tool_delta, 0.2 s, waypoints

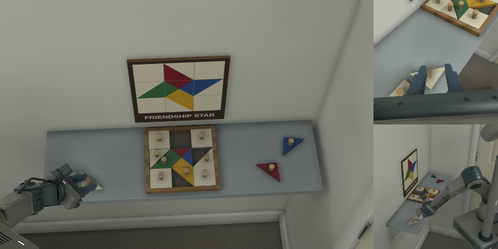R -278 1581 744, 53 67 52, 70 0 -72, 32. Camera 1641, 0 86 51, 100 0 0

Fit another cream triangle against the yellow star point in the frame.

R485485484504500497500
